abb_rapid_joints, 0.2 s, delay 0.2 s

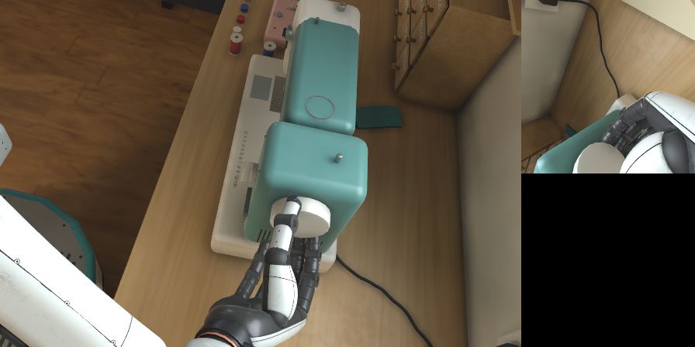R joints 22 38 84 38 90 6, 732 31 225, 7 99 8, 43 4 -90, 78, tips 22 15 177, 30 115 178, 6 115 178, -17 108 173, -39 111 155. Torso joints 434. Camera 645 -261 797, 2 54 -84, 97 19 15
MoveAbsJ [21.5,37.5,83.7,38.0,90.3,6.3], vmax, fine, tool0;
g_MoveTo 78.4;
Set_thumb [22.4,15.1,176.9];
Set_index [30.2,114.9,178.1];
Set_middle [5.8,114.7,178.3];
Set_ring [-17.3,107.9,172.9];
Set_little [-39.2,111.3,155.2];
Set_torso [434.4];

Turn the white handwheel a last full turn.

MoveAbsJ [22.9,39.3,90.9,59.1,89.1,-38.9], vmax, fine, tool0;
g_MoveTo 63.6;
Set_thumb [20.6,17.7,176.9];
Set_index [30.0,111.6,177.9];
Set_middle [5.8,111.7,178.0];
Set_ring [-17.3,107.7,172.8];
Set_little [-39.1,111.1,155.2];
